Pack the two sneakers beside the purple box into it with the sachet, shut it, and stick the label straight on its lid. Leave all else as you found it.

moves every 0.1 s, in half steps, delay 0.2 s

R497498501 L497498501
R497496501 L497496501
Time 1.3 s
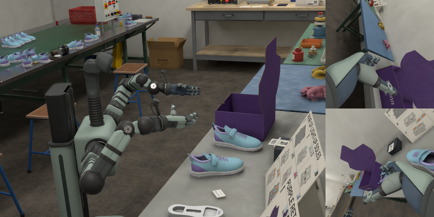C519 R510653677535486592589535471081t513490603i518589604m503590605r489590602e422692614 L527669799578484440439457433081t513510603i518411604m503411605r489410602e437679859

R497488501e500490500 L497488501e500490500
R499478502e500480500 L498480499e500480500
R499470502e500470500 L498470499e502470501
R497462501e500462500 L499462502e502462501
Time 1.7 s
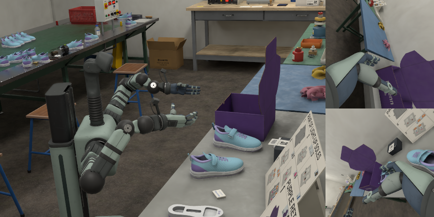C519 R510651677536486592589535471081t513490603i518589604m503590605r489590602e422692614 L527667799578484440439457433081t513510603i518411604m503411605r489410602e437678859

R497452501e502454501 L499452502e500454500
R497446501e503450502 L497446501e501452498
R498446499e503452502 L497446501e501452498
R497452501e502456501 L497454501e501456498
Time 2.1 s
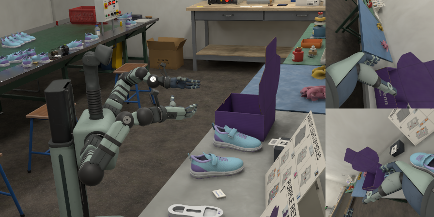C519 R510642677536486592589535471081t513490603i518589604m503590605r489590602e422684614 L527658799578484440439457433081t513510603i518411604m503411605r489410602e437670859

R499462502e500462500 L497462501e500462500
R499464502e500464500 L497462501e502464501
R497460501e500462500 L499460502e502460501
R497454501e500456500 L499456502e500456500
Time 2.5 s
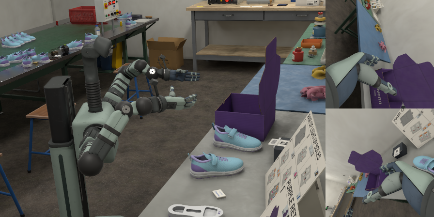C519 R510633677536486592589535471081t513490603i518589604m503590605r489590602e423674614 L527649798578484440439457433081t513510603i518411604m503411605r489410602e437661859

R497454501e500456500 L497454501e500456500
R497458501e500458500 L497458501e501458498
R497460501e500460500 L497460501e502460501
R497454501e502456501 L498454499e501456498
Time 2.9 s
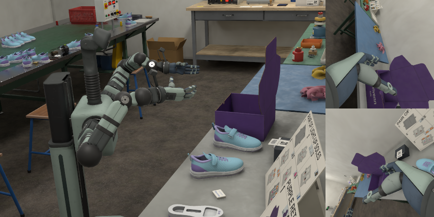C519 R510624677536486592589535471081t513490603i518589604m503590605r489590602e423665614 L527639799578484440439457433081t513510603i518411604m503411605r489410602e437652859

R497458501e502460501 L497458501e500460500
R497462501e500462500 L497462501e500464500
R500464500e500464500 L499464502e502464501
R497460501e500460500 L499462502e502460501
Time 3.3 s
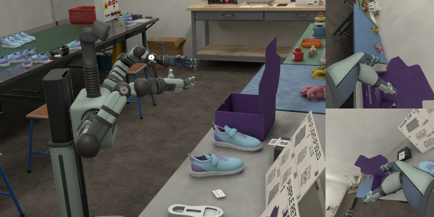C519 R510615677536486592589535471081t513490603i518589604m503590605r489590602e423656614 L527631798578484440439457433081t513510603i518411604m503411605r489410602e437643859

R497458501e500458500 L497456501e500456500
R497454501e502456501 L497454501e501456498
R497458501e502460501 L497458501e503460499
R497458501e500460500 L497460501e502460501
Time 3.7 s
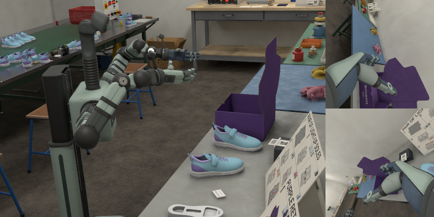C519 R510607677536486592589535471081t513490603i518589604m503590605r489590602e423648614 L527622798578484440439457433081t513510603i518411604m503411605r489410602e437635859

R499456502e500456500 L497456501e500456500
R499456502e500456500 L497456501e500456500
R497464501e498462499 L497464501e502462501
R497474501e497472498 L497476501e501470503
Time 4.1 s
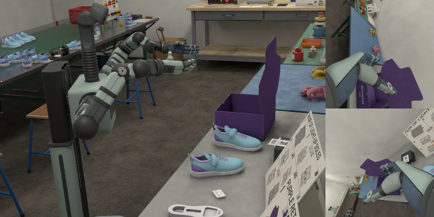C519 R510597677536486592589535471081t513490603i518589604m503590605r489590602e423639614 L527613798578484440439457433081t513510603i518411604m503411605r489410602e437626859

R497484501e498482499 L497484501e502482501
Le500492500
hold
hold
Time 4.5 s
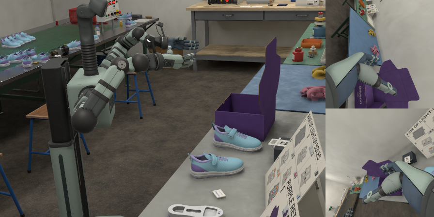C519 R510593677536486592589535471081t513490603i518589604m503590605r489590602e422632614 L526609799578484440439457433081t513510603i518411604m503411605r489410602e437619859

hold
B500499498
B500494490
L498498499 B499485476
B498475461
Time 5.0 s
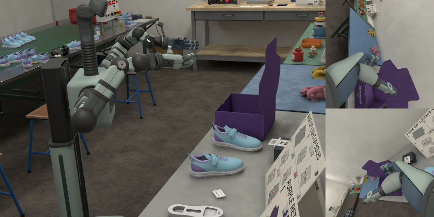C519 R510593676536486592589535471081t513490603i518589604m503590605r489590602e422632613 L527609798578484440439457433081t513510603i518411604m503411605r489410602e437619859

B498467448
B497460438
B496455431
B495454427
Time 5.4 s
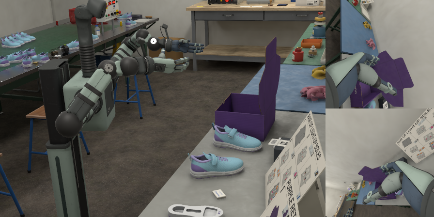C519 R502593656545486588585535462081t513490603i518589604m503590605r489590602e408633602 L531609776571484432433457440081t513510603i518411604m503411605r489410602e449619845

B495454426
B496456429
B497460437
B497465445
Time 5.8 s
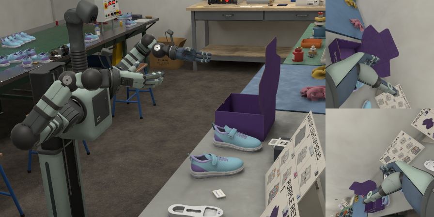C519 R478593616563486577575535445081t513490603i518589604m503590605r489590602e375632584 L532609726555484418421457455081t513510603i518411604m503411605r489410602e467619813

B498473457
B499482471
B499491486
hold
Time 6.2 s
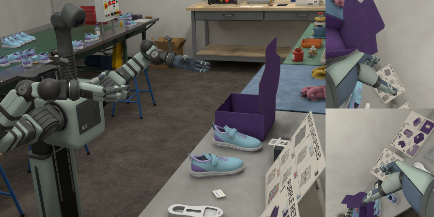C519 R454593589575486565565535433081t513490603i518589604m503590605r489590602e348632575 L526609689541484410415458469081t513510603i518411604m503411605r489410602e476619785

hold
hold
hold
hold
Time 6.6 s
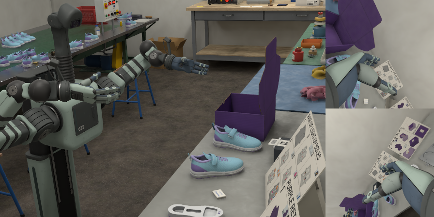C519 R451593587576486563563535431081t513490603i518589604m503590605r489590602e343632574 L525609685539484409414457471081t513510603i518411604m503411605r489410602e476619782

hold
hold
hold
hold
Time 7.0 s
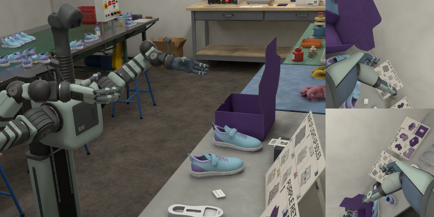C519 R450593586576486563563535431081t513490603i518589604m503590605r489590602e343632574 L525609684539484409414457471081t513510603i518411604m503411605r489410602e476619781

Li499500500m500511500r500504501
Li497500500m500533492r500524499
Li496500500m501547473r501550481
Li496500500m502538461r502549460
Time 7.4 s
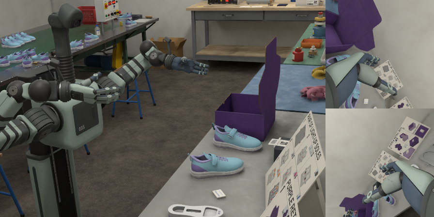C519 R451593586576486563563535431081t513490603i518589604m503590605r489590602e343632574 L525609684539484409414457471081t513510603i518411604m503413605r489411602e476619781

Lm502518467r503528457
Lm501505483
Lr500499491
Lr500499497
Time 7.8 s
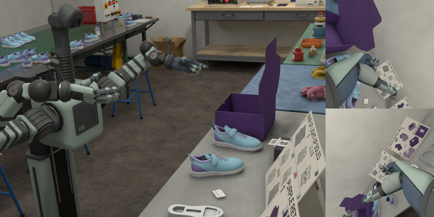C519 R451593586576486563563535431081t513490603i518589604m503590605r489590602e343632574 L525609684539484409414457471061t513510603i513411604m505462568r491466566e476619781

L499502497503500499500t500498501i500507502
L499510487506502499500t500494501i500510498
L500524471513504499500t500492500i500512493
L502542449522506500500t500490496i500510488
